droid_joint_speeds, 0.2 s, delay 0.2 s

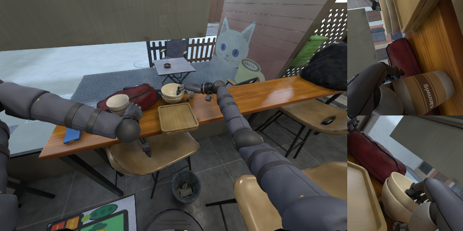R joints 59 8 -19 45 83 -66 -67, 730 -53 1062, 21 50 -84, 34 77 54, 46, tips 15 17 125, 21 77 126, 4 77 126, -13 78 121, -27 80 109. L joints 109 37 -126 131 26 -93 54, 517 223 1094, 42 74 -53, -87 50 1, 96, tips 15 13 123, 21 -105 124, 4 -106 125, -13 -106 122, -28 -104 102. Torso joints 781. Base. Head 0 45. Camera 131 0 1495, 71 0 -71, 0 -100 0

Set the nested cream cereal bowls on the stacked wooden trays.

[0.00, 0.00, 0.00, 0.01, 0.00, 0.00, 0.00, 0.63, 0.002, 0.029, -0.001, 0.000, -0.031, 0.000, 0.000, -0.026, 0.000, 0.000, -0.022, 0.000, 0.001, -0.025, -0.001, 0.00, -0.01, 0.00, 0.00, 0.01, -0.01, 0.00, 0.00, 0.000, 0.000, 0.000, 0.000, 0.000, 0.000, 0.000, 0.000, 0.000, 0.000, 0.000, 0.000, 0.000, 0.000, 0.000, 0.000, 0.000, 0.000, 0.00, 0.00, 0.00]
